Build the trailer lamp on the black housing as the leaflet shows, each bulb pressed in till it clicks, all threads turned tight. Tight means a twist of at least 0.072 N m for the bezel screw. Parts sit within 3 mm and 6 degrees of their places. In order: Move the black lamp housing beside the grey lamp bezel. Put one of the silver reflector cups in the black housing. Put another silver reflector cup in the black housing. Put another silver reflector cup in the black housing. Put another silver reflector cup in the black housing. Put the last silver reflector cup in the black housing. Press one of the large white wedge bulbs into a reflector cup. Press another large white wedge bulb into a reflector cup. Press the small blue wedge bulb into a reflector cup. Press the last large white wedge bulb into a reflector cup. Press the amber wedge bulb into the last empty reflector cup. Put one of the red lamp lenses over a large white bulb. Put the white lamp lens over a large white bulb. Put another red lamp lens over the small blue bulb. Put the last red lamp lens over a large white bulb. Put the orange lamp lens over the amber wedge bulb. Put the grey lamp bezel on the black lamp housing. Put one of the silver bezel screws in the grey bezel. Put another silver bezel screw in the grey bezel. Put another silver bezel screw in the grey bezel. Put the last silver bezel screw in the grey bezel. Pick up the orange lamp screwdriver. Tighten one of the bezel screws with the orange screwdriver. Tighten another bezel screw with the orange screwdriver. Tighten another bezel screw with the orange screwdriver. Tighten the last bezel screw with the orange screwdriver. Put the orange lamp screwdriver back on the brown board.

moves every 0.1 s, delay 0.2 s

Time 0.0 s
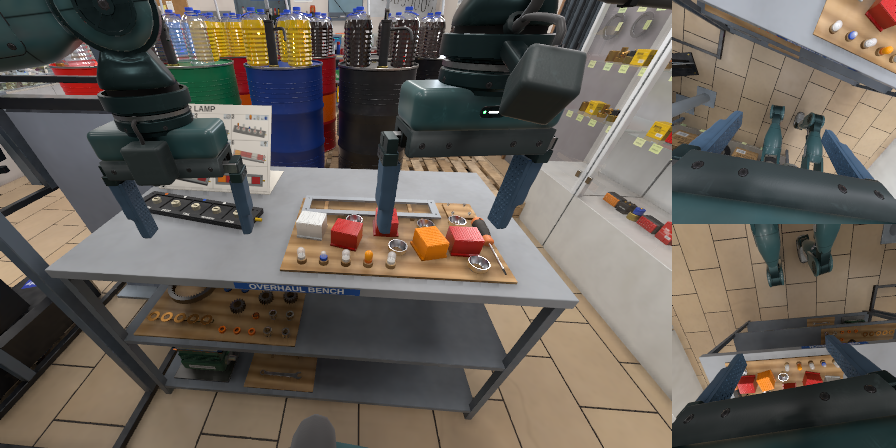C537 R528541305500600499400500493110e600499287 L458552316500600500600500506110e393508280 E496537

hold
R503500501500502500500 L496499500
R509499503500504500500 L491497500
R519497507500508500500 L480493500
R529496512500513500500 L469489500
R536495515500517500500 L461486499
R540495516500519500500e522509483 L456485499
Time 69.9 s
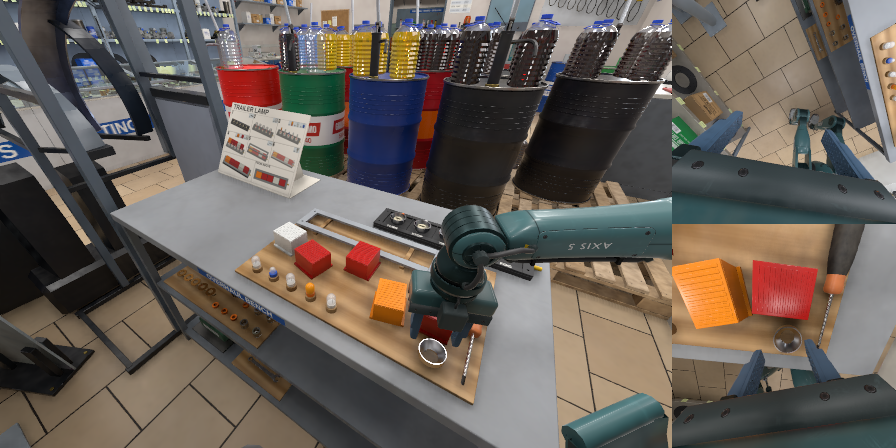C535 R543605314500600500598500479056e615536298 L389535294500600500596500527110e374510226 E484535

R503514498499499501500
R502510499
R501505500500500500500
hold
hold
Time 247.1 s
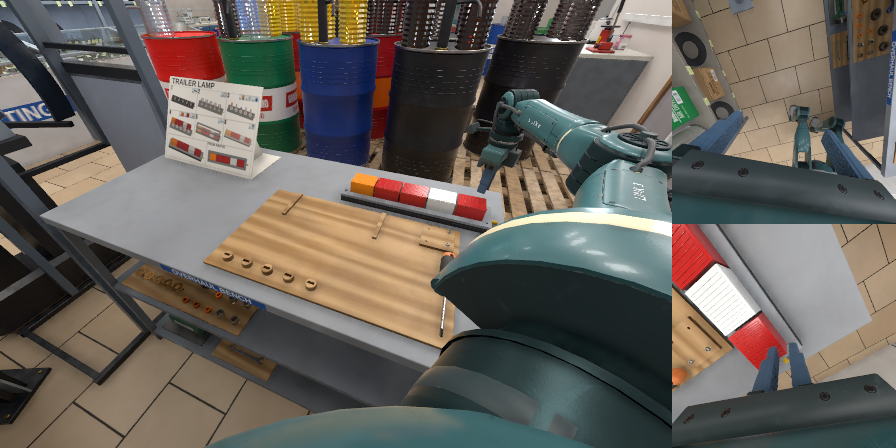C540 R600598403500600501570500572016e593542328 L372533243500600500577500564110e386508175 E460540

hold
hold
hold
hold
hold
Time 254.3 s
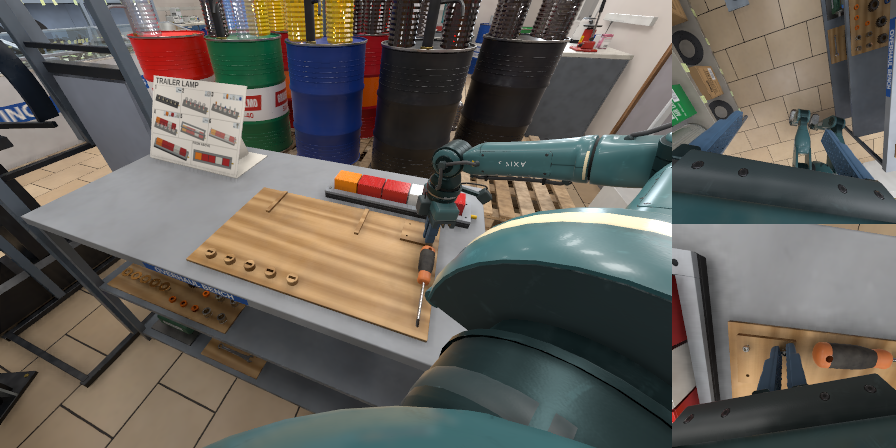C540 R558614370500600500499500400008e604534316 L372533243500600500577500564110e386508175 E460540

R500496500
R500490500
R501477500
R503467502500501500500
R510468506499506500500
R519475512499510500500
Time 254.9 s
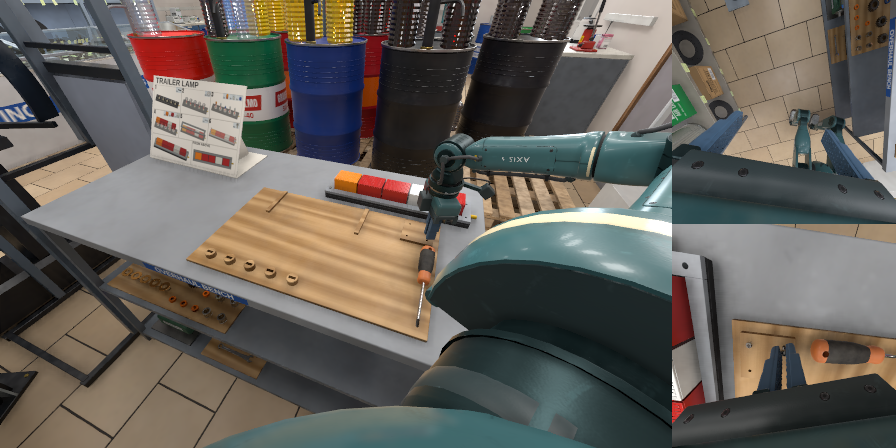C540 R559605370500600500499500400008e605532314 L372533243500600500577500564110e386508175 E460540

R529485518500515500500
R536494522500518500500
R539499524500519500500
R539500524500519500500
R537501523501519499500
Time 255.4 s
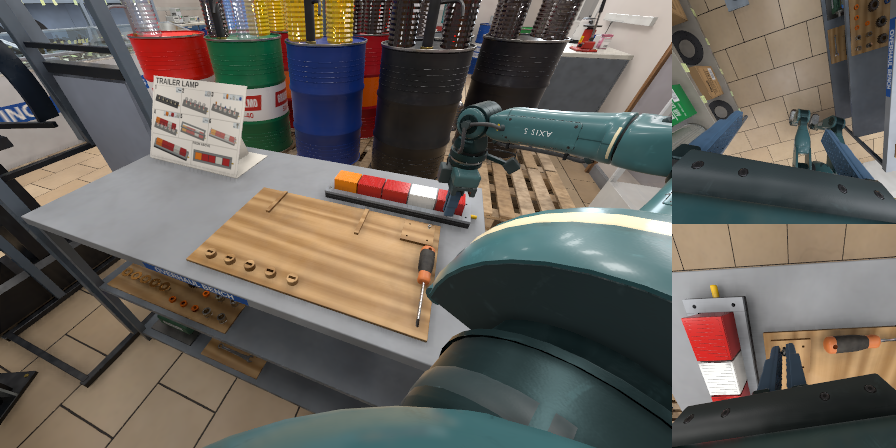C540 R572597379499600499474499403008e605531313 L372533243500600500577500564110e386508175 E460540

R534505521501518499500
R526512516500513499500
R517518511500508500500
R508516505
R502510501
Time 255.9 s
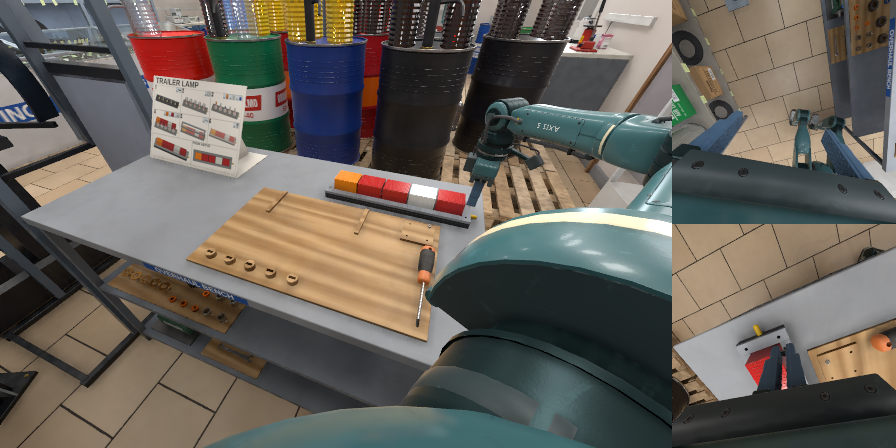C540 R590602390499600499446499416008e603535317 L372533243500600500577500564110e386508175 E460540

R500504500
hold
R500501500500501500500
hold
R499500500
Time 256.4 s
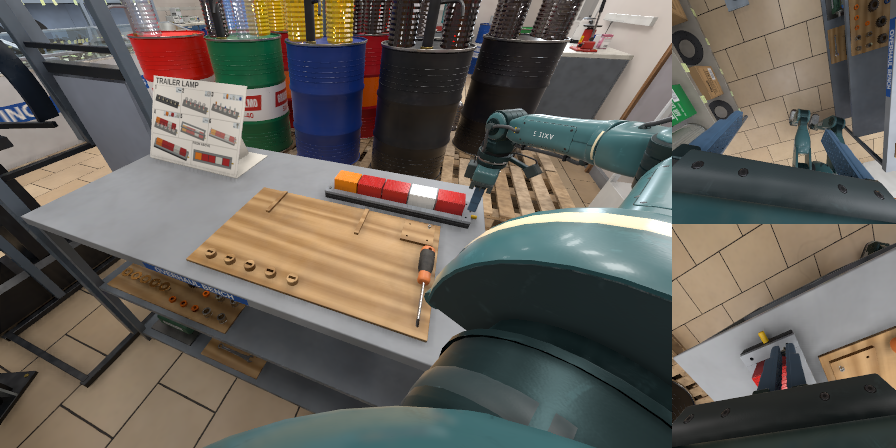C540 R590605390500600500445500416008e603535318 L372533243500600500577500564110e386508175 E460540

hold
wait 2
R499501500
R498502500
R497504500
R497506500
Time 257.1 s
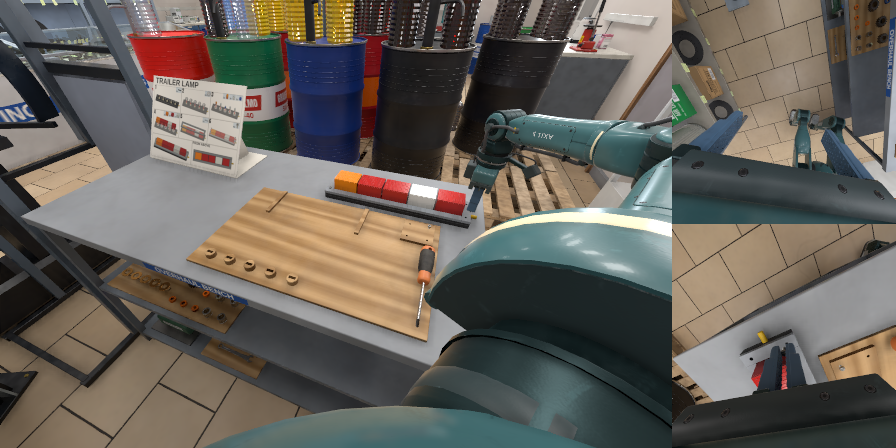C540 R590605390500600500445500417008e602535318 L372533243500600500577500564110e386508175 E460540

R497508500
R498510500
R499509500
R500507500
R501506500
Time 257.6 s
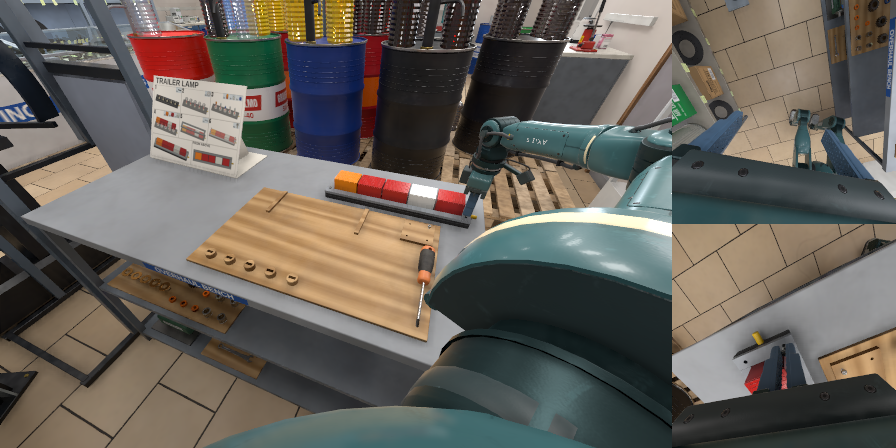C540 R588609390499600500445499416008e602536319 L372533243500600500577500564110e386508175 E460540

R501507500
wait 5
R501505500
R501502500
R501496500
R500490500
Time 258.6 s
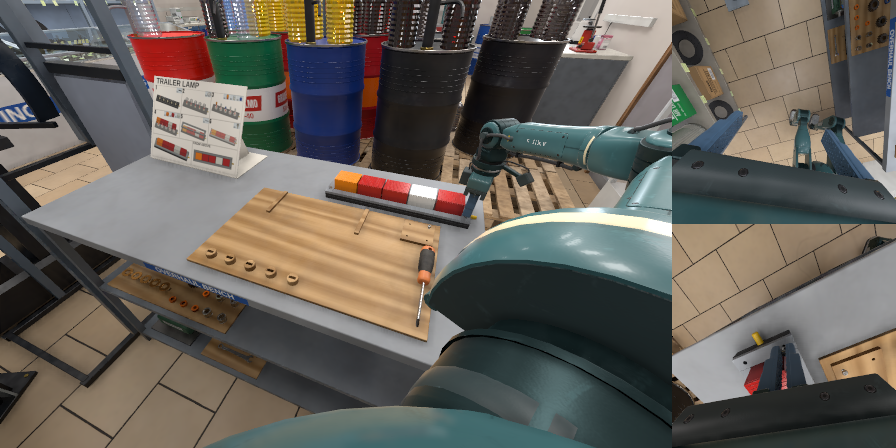C540 R589609391499600500445500417008e602536319 L372533243500600500577500564110e386508176 E460540

R500488500
R500492499
R500496500
hold
hold
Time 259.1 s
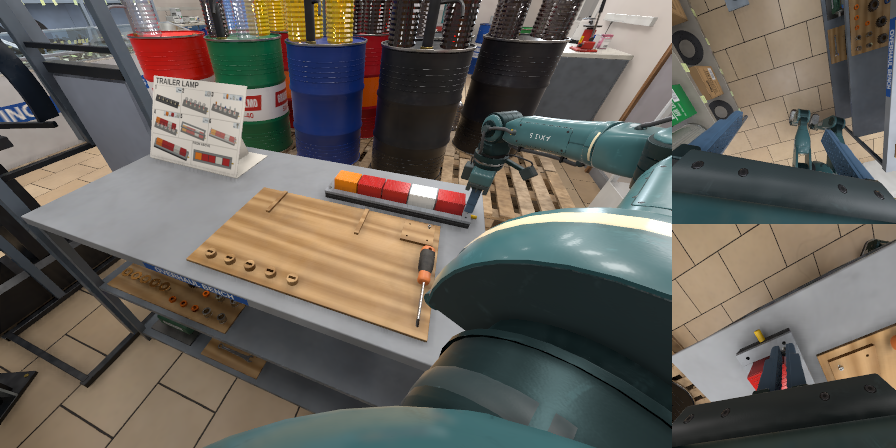C540 R589605390500600500445500416008e602535318 L372533243500600500577500564110e386508175 E460540

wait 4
R500501500
R501502500
R501504499
R501506499
R501508499
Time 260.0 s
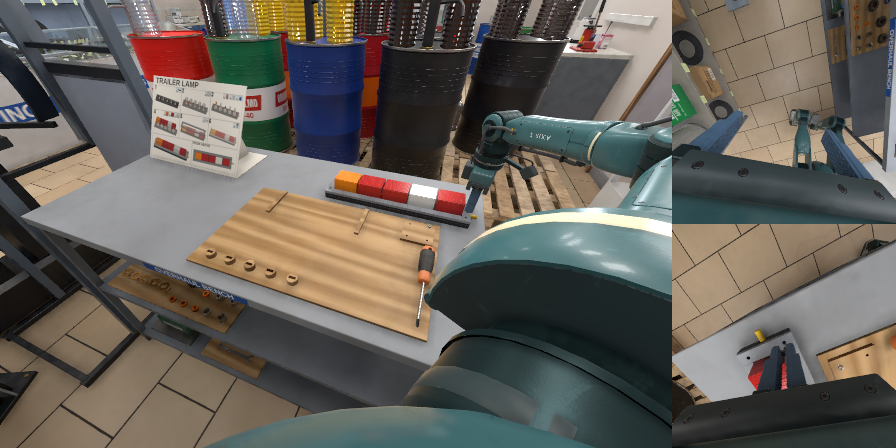C540 R589606390500600500445500416008e602535318 L372533243500600500577500564110e386508175 E460540

R501509499
R500508500
R500507500
R500505500
R500503500
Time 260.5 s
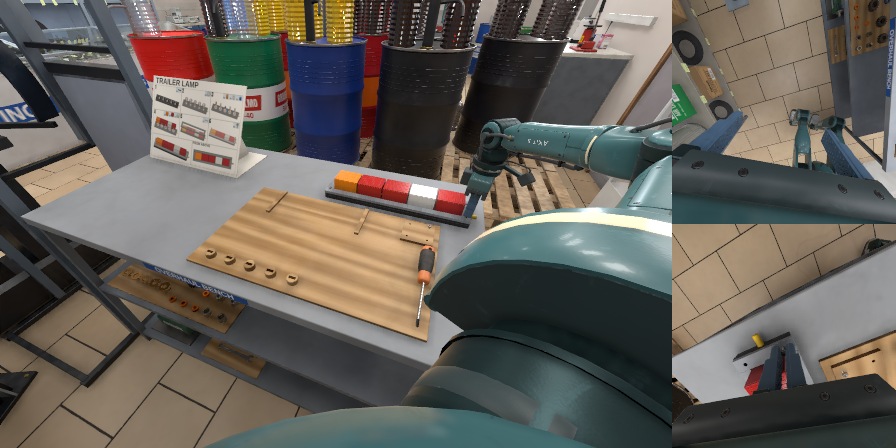C540 R589610390500600500445499417008e602536319 L372533243500600500577500564110e386508175 E460540

hold
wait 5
R500501500
R500502500
R500503500
R500503500
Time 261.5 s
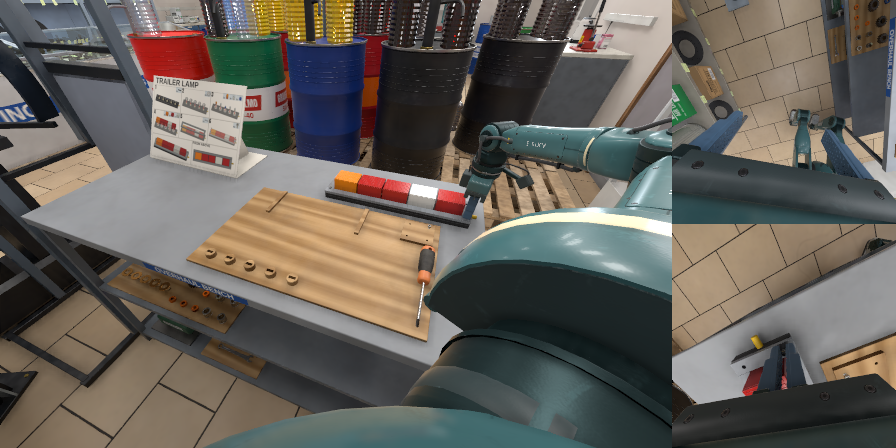C540 R589611390500600500445500417008e602536319 L372533243500600500577500564110e386508175 E460540

R500504500500499500510
R500504500500499500508
hold
hold
hold
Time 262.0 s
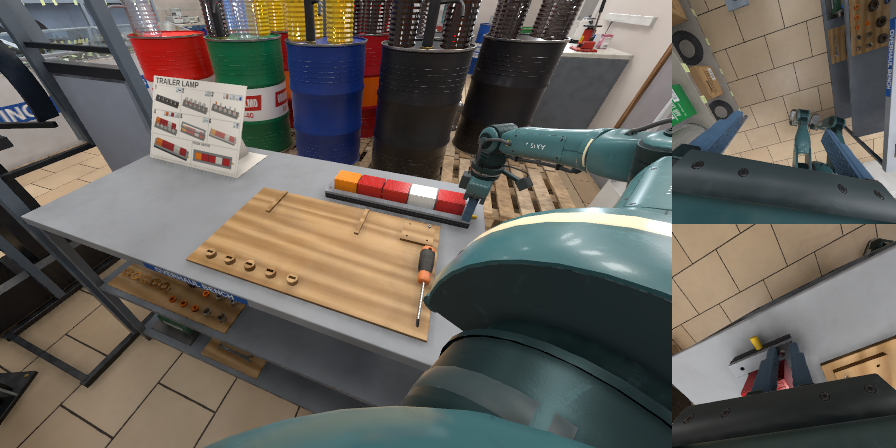C540 R589612390499600500446500416015e602536319 L372533243500600500577500564110e386508175 E460540

hold
R500493500
R500484500
R497472499e505498494
R492465497500499500500
R480470494500495500500
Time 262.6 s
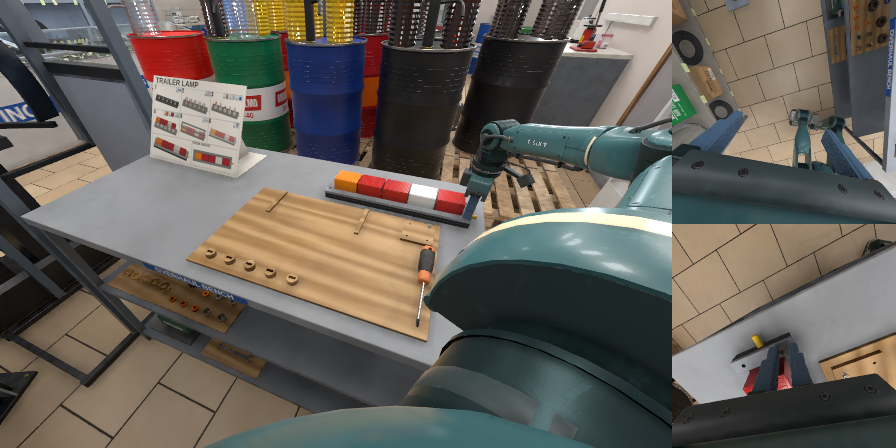C540 R589605390500600500446500416016e603535318 L372533243500600500577500564110e386508175 E460540

R468481490500492499504
R457491487500490499500
R453499486500490500500
R459511488499491500500
R470522491499493500500
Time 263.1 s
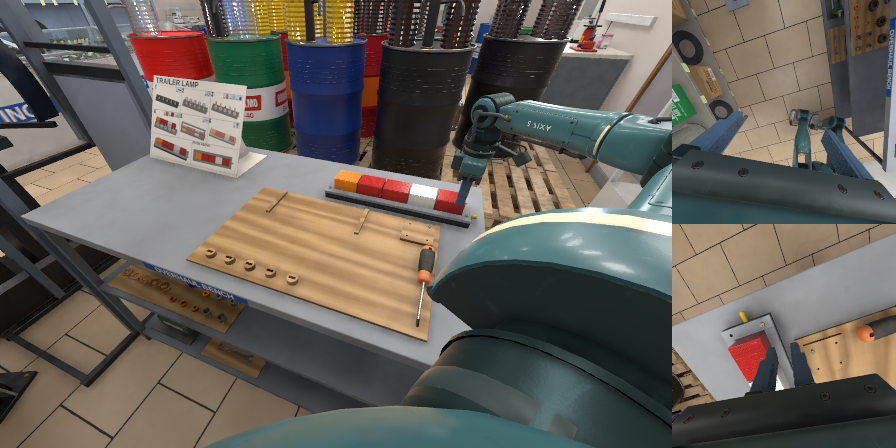C540 R573596385501600501457501410020e603534317 L372533243500600500577500564110e386508175 E460540

R483530494500496501500
R494531497
R499523500500500500500
R500512501
R500504500
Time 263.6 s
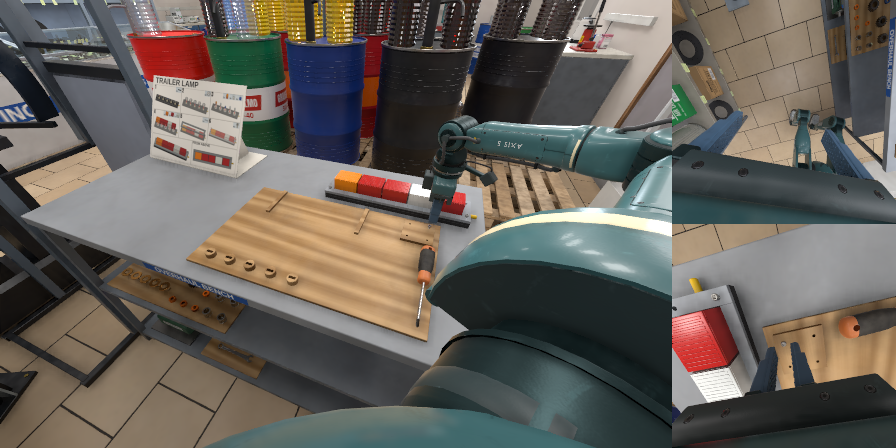C540 R562609381501600500464500407020e601537320 L372533243500600500577500564110e386508175 E460540

hold
hold
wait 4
R500501501
R500502501500499500500
R500505500
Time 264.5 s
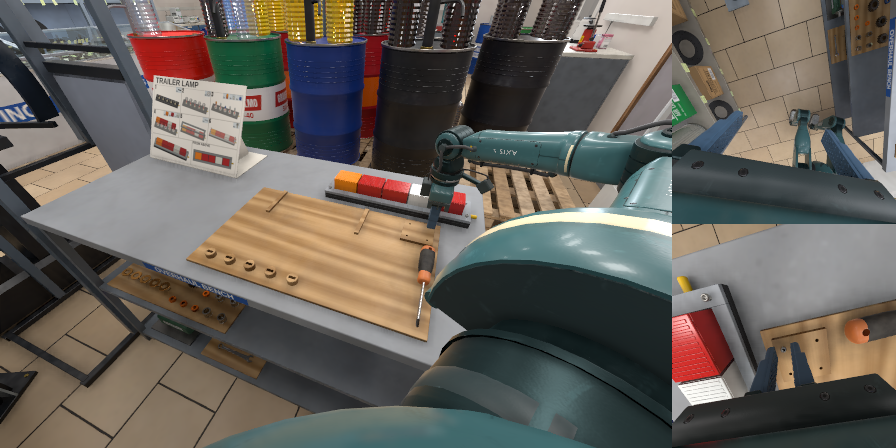C540 R562611382501600500464500407020e601537320 L372533243500600500577500564110e386508175 E460540

R500507500500499501500
R500506501
R500504501
R500502500
hold
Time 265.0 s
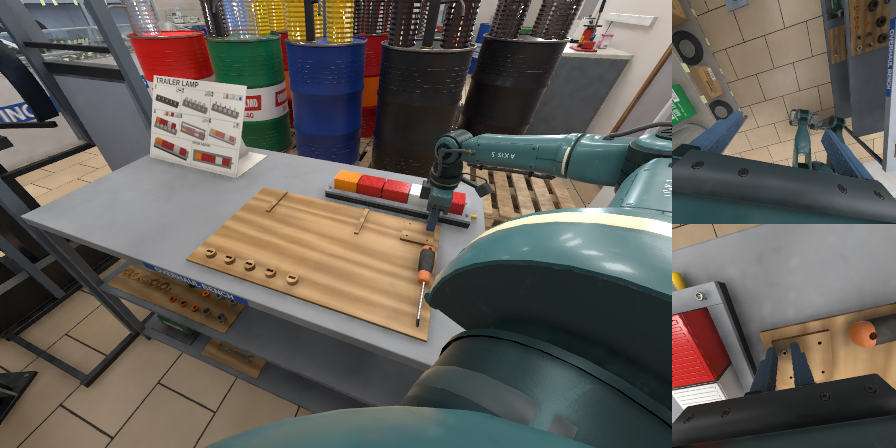C540 R562613382500600500465500406020e601538320 L372533243500600500577500564110e386508175 E460540

hold
R501500500500500500480
hold
R500500500
hold
hold
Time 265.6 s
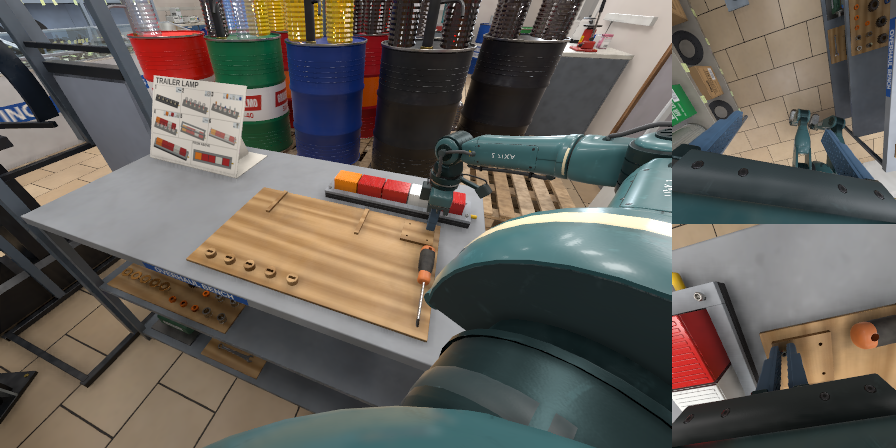C540 R563613382500600500465500406008e601538320 L372533243500600500577500564110e386508175 E460540

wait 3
R500496500
R500490500
R500478500
R502469501
R509466506500499500500
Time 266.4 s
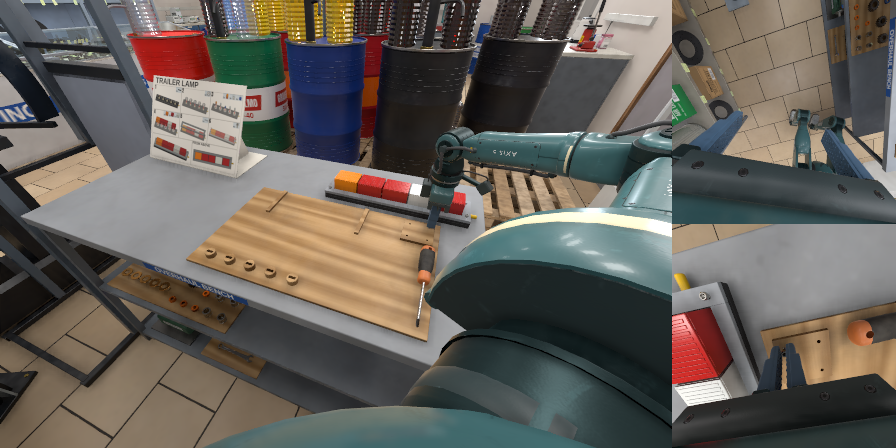C540 R563607382500600500465500406008e601537320 L372533243500600500577500564110e386508175 E460540

R518470512500497500500
R529481520499495500500
R538491527500494500500
R543497531500493499500
R544500531500493499500
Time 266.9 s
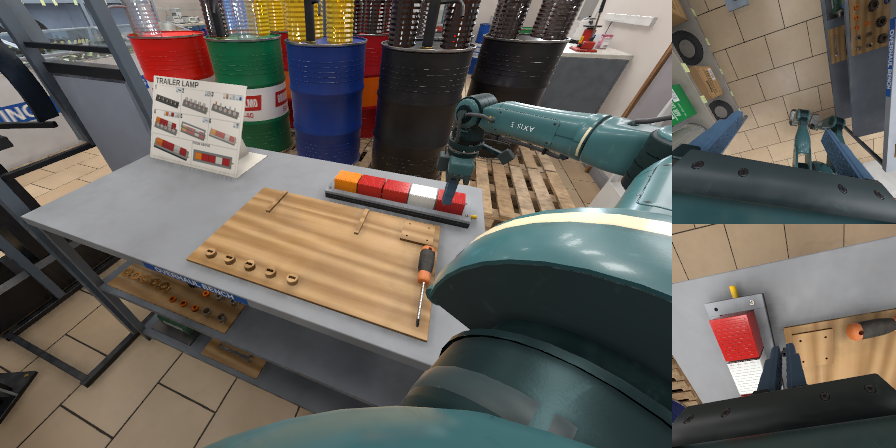C540 R574596390499600500472500404008e601537320 L372533243500600500577500564110e386508175 E460540

R542504529500493499500
R537509526501494499500
R526517518501495499500
R514523510
R507519504
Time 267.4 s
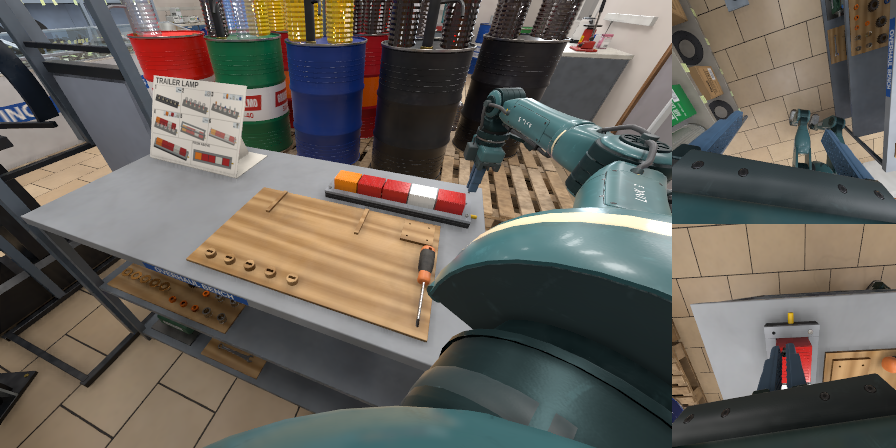C540 R595600405499600500484500401008e592544329 L372533243500600500577500564110e386508175 E460540

R502511502
R500504501
hold
hold
hold
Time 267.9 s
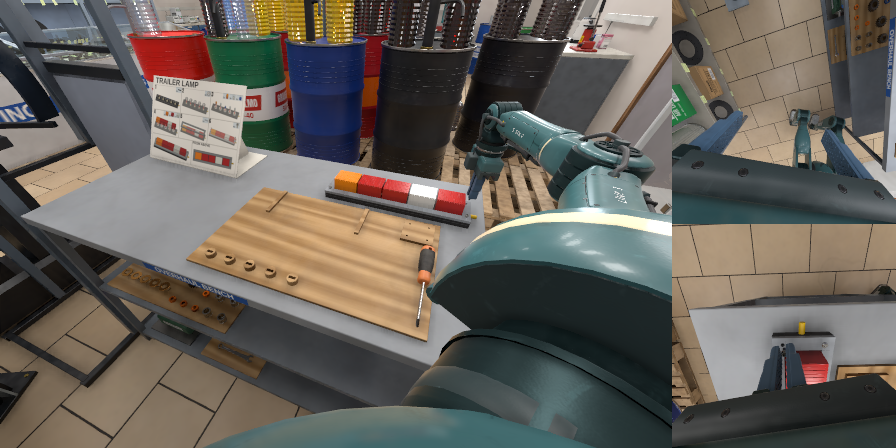C540 R596605405500600500484500401008e590546330 L372533243500600500577500564110e386508175 E460540

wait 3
R500501500
R500502501
R500504501
R499505502
R499508502
R499509501
R500508500
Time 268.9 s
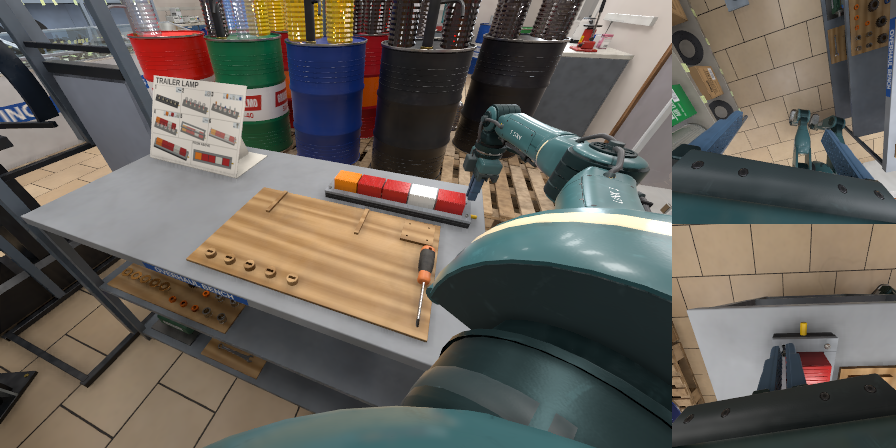C540 R595607406500600501484501401008e589547331 L372533243500600500577500564110e386508175 E460540

R500507500
R500505500
R500503500
R500501500
hold
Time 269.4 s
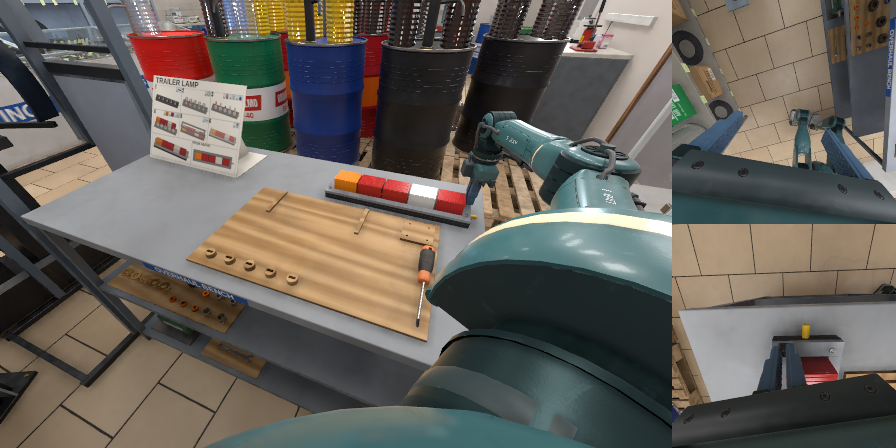C540 R596610406500600501484501401008e589548331 L372533243500600500577500564110e386508175 E460540

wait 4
R500501500
R500502500
R500503500
R499503500
R499502500500500500510
R500502500500499500508
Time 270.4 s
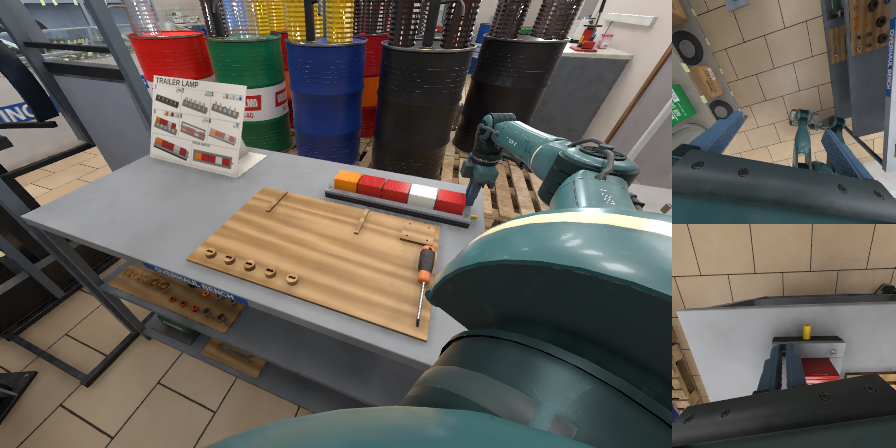C540 R596611406500600501484500401008e588549332 L372533243500600500577500564110e386508175 E460540

hold
R501500500500500500500
hold
hold
Re500496501
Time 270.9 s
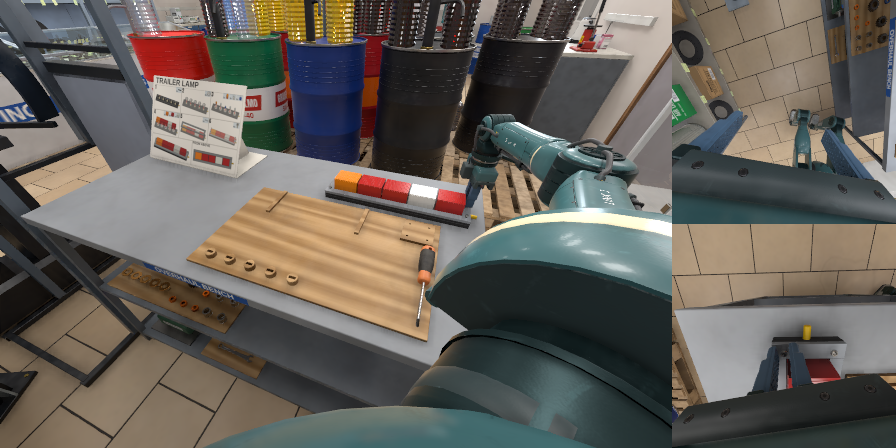C540 R596612406500600500484500401016e588549332 L372533243500600500577500564110e386508175 E460540

R500496500e499493501 L500496500e500496500
R500489500e499488501 L500489500e500489500
R500482500e499482501 L500481500e500481500
R500476500e500477500 L500476500e500477501
R500472500e500475500 L500472500e501475502
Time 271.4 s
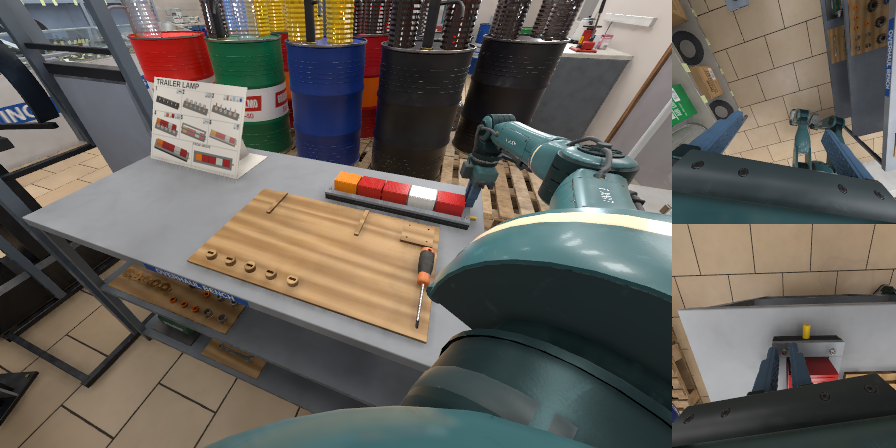C540 R596612406500600500484500401016e588548332 L372533243500600500577500564110e386508175 E460540

R500474500e500477500 L500475500e501477501
R500477500e500479500 L500478500e500478500
R500479500e499478500 L500479500e500479500
R499479500e499478501 L500478500e500479500
R500479500e500479500 L500478500e500479500
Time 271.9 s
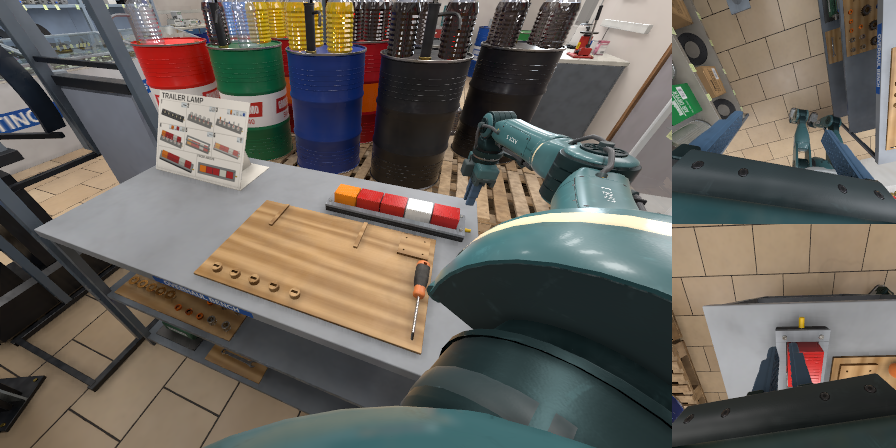C540 R595610406500600500484500401016e588547332 L372532244500600500577500564110e386507176 E460540

R500480500e500479500 L500480500e500479499
R500485500e498480501 L500486500e500481498
R500493500 L500493500e500489498
hold
L500500500
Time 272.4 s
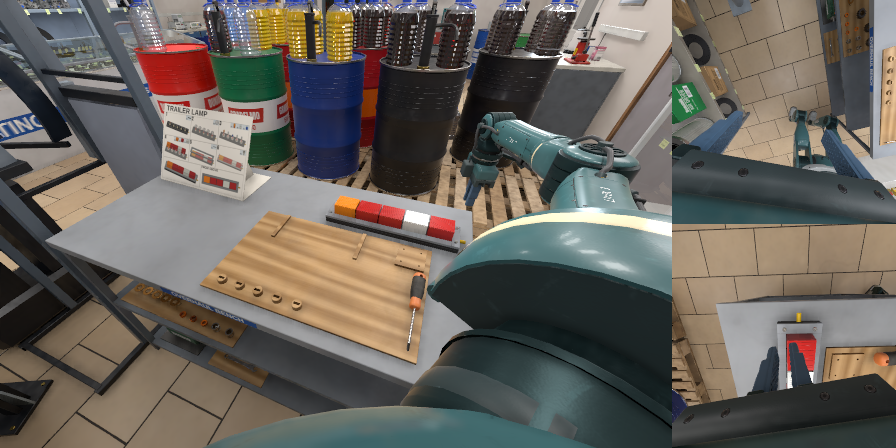C540 R595612406500600501484500401016e588548332 L372533244500600500577500564110e386508175 E460540

hold
hold
R497500497500498501532
R494501494500495502500
R490503488500490503500
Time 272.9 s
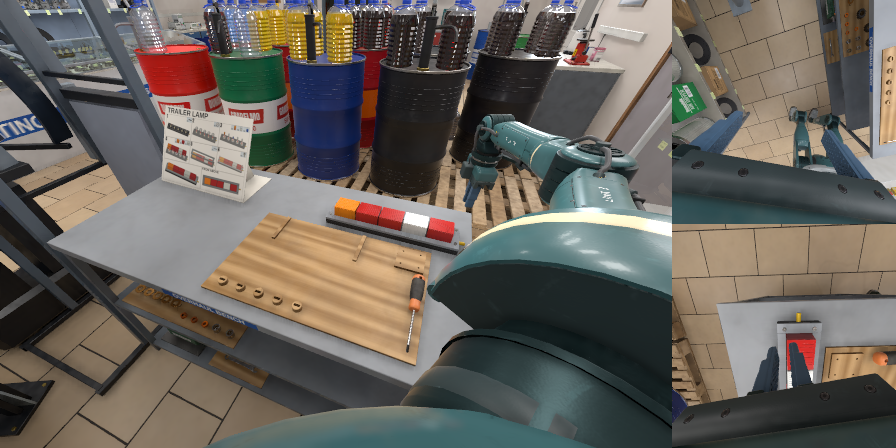C540 R595612405499600500486500401021e589547331 L372533243500600500577500564110e386507175 E460540

R485504483500487505500
R482504479499485506500
R480504477499483507500
R479505477499482507500
R480505477499483507500
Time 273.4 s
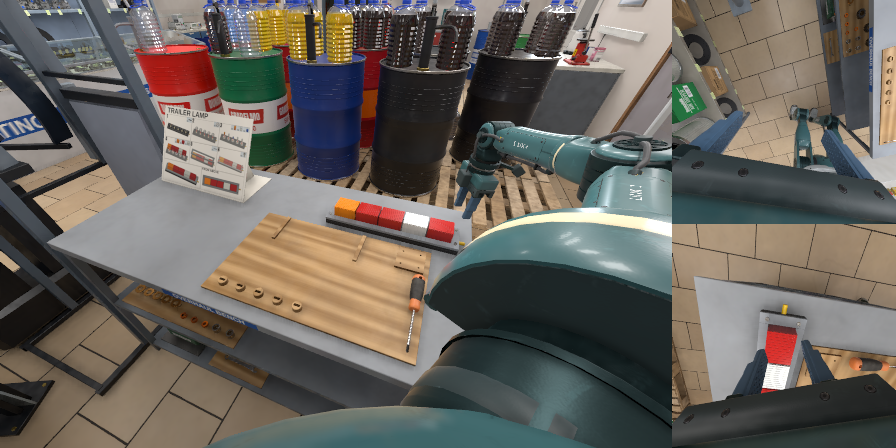C540 R587614396491600499510499400048e597542324 L372533243500600500577500564110e386507175 E460540

R480505477498483507500
R481505476497483507500
R480505477497483507500
R481505476497483506500
R481506476497483506500
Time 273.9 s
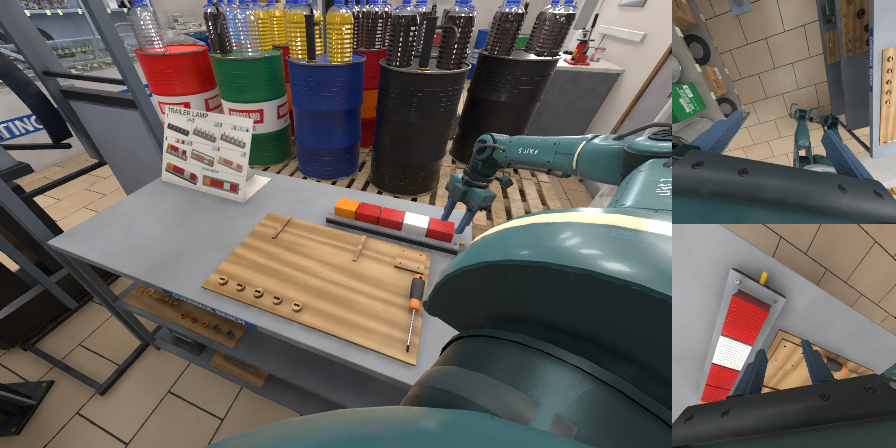C540 R575617382479597489543500410048e601537320 L372533243500600500577500564110e386507175 E460540

R481505476496483506500
R481505476496483505500
R482505476496483505500
R482505476495483505500
R482505475495483505500
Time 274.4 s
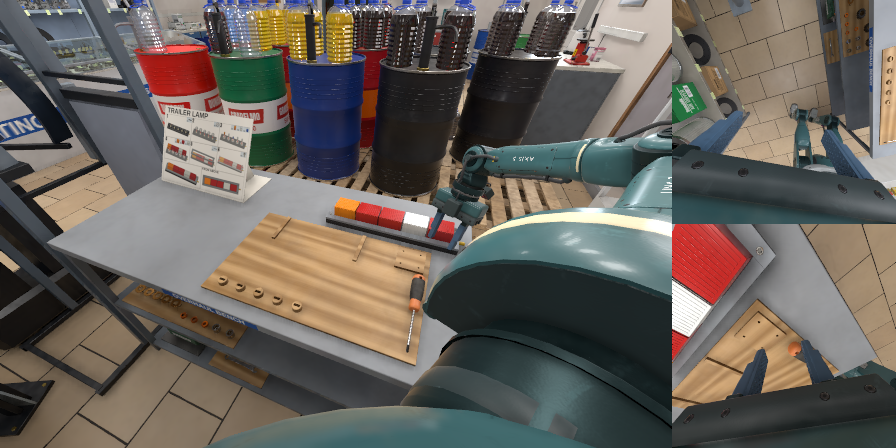C540 R566620371475594477567500426048e602536319 L372533243500600500577500564110e386507175 E460540

R482505475495483504500
R483505475494483503500
R482505477494484503500
R483506478494485503500
R487509482495487503500
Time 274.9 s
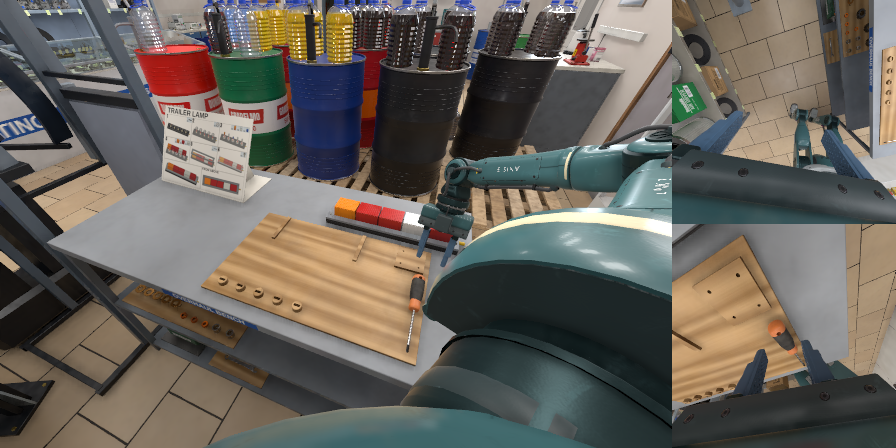C540 R556622357479589461587499451048e600538321 L372533243500600500577500564110e386507175 E460540

R491511486497491502500
R496509493499495501500
R498506498
R500503500
hold
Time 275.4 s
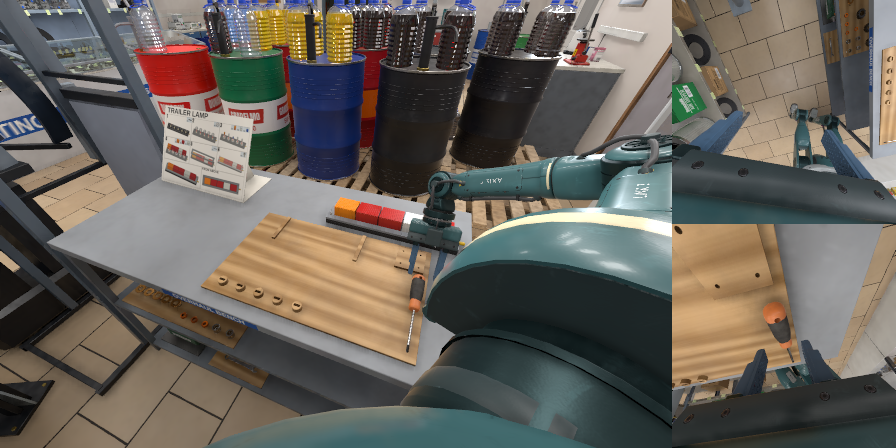C540 R552627351482587454593500464048e598541323 L372533243500600500577500564110e386507175 E460540

R500500500
hold
R500500500
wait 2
R500503501499500500500
R500508502499499500500
R500516502
R499523502500499500500
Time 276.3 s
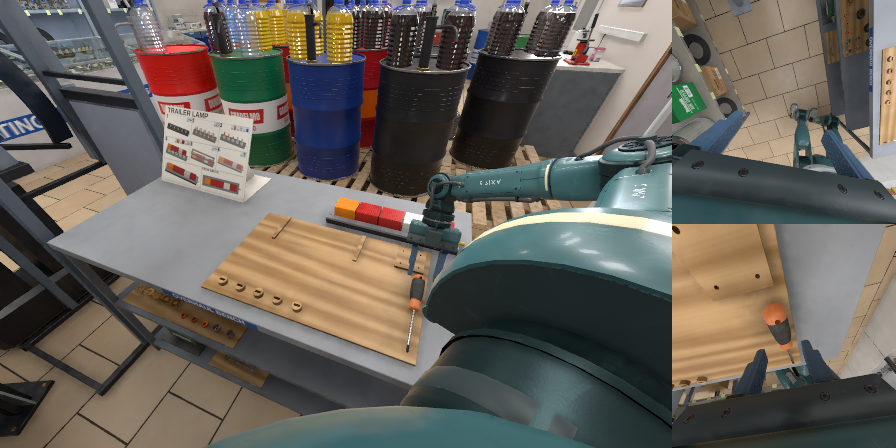C540 R552629352482586453593500464048e598543324 L372533243500600500577500564110e386507175 E460540

R500525501500499500500
R500523500
R500516500
R500509500
hold
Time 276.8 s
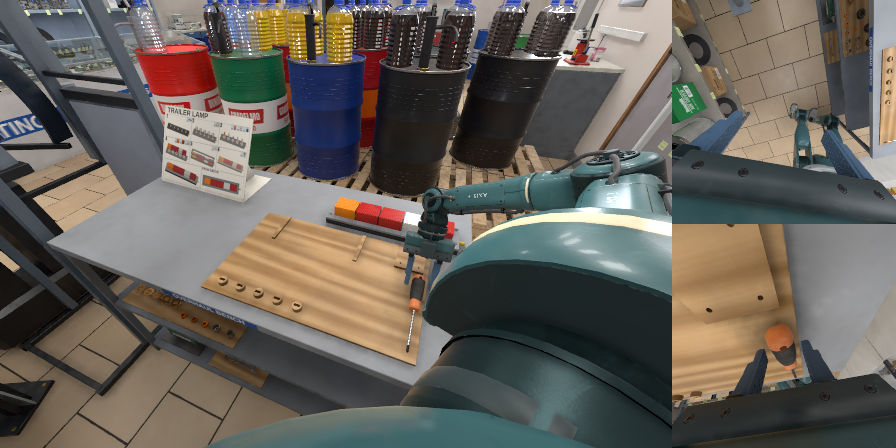C540 R552639352483586452594500466048e594549326 L372533243500600500577500564110e386507175 E460540

hold
R500499500500500500497
hold
R500500501500500500497
hold
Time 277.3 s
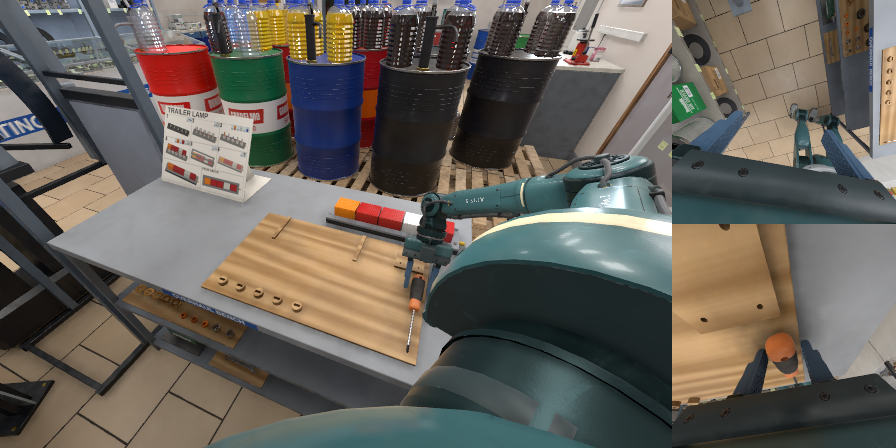C540 R552641352483586453594500465045e594549327 L372533243500600500577500564110e386507175 E460540

R500500500500500500497
hold
R500500500500500500497
hold
R500500500500500500497
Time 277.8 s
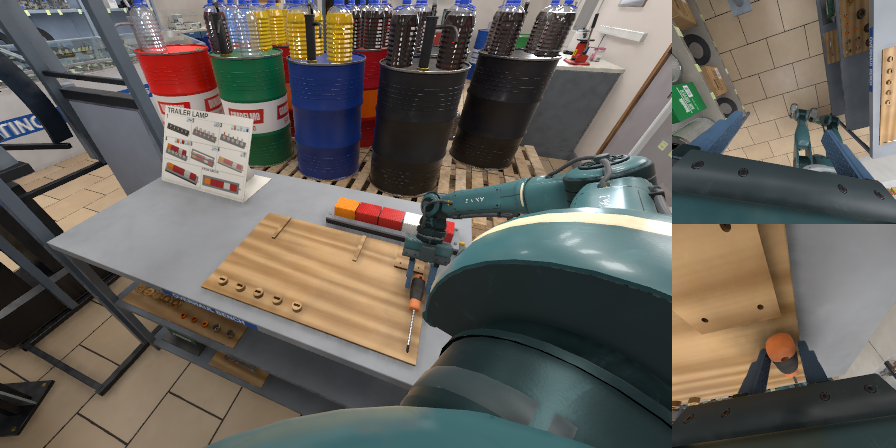C540 R552641352483586453594500465036e594549327 L372533243500600500577500564110e386507175 E460540

hold
R500500500500500500497
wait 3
R500497500
R500492499501500500500
R499485498504500499500
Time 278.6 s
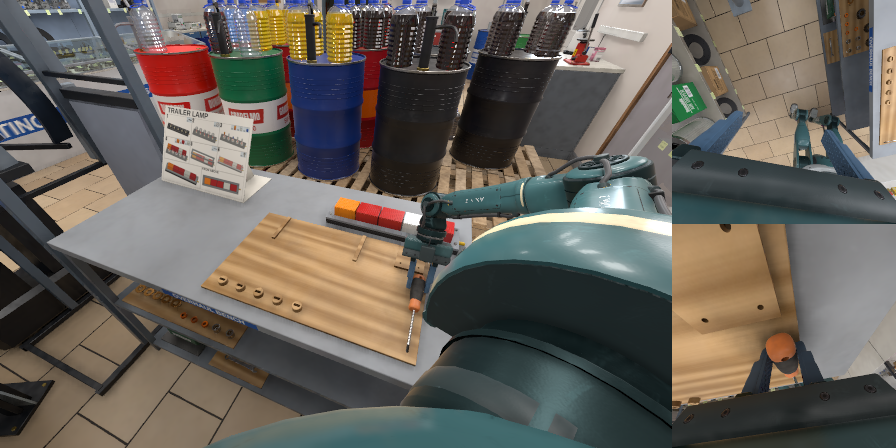C540 R552640352483586453594500466033e594549326 L372533243500600500577500564110e386507175 E460540

R498480496508500497500
R498476495512500495500
R497474493516500494500
R496473492518500494500
R496472492517500494500
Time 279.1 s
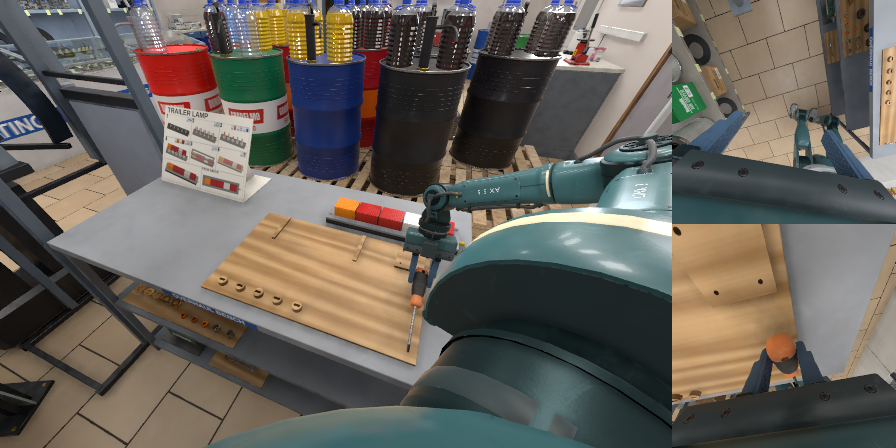C540 R551630350489594469594499465033e601538320 L372533243500600500577500564110e386507175 E460540

R497472492517500494500e512478480
R497473492518500494500
R497474492517501494500
R499475493515502494500
R504481497511506495500
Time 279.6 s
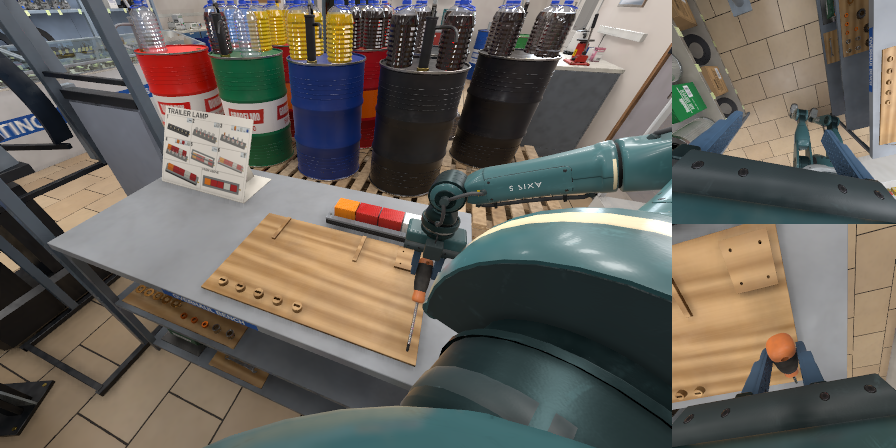C540 R550616345501600502594500465033e606526310 L372533243500600500577500564110e386508175 E460540

R510488501507511497500
R516495505503515499500
R520499507501518500500
R520500508500520500500
R520500508500520500500
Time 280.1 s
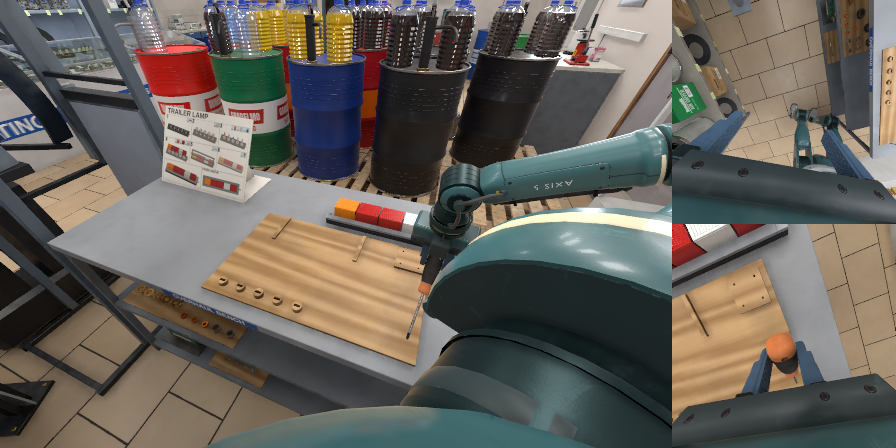C540 R557610347509599513582500442033e608520305 L372533243500600500577500564110e386508175 E460540

R520500508500519500500
R521500508500519500500
R521500508500519500500
R520500508500519500500
R520500508500519500500
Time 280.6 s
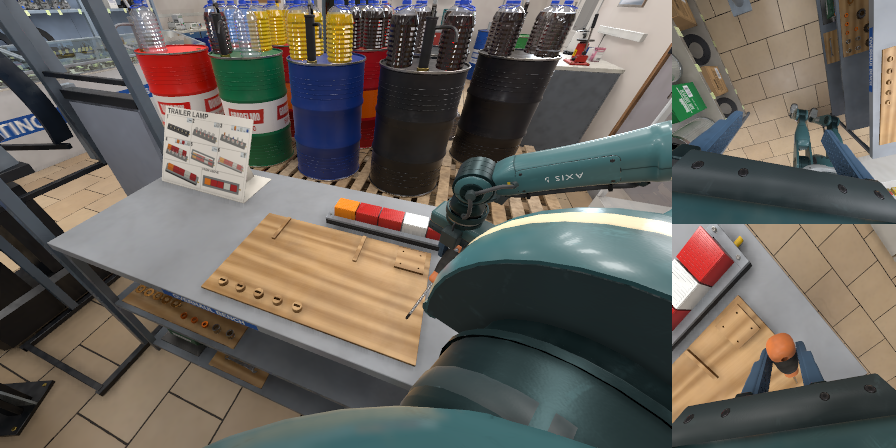C540 R567610351513599509559500419033e609518302 L372533243500600500577500564110e386508175 E460540

R520501507500520499500
R520501507500520500500
R520500508500519500500
R520499508500519500500e502503498
R520500507500519500500
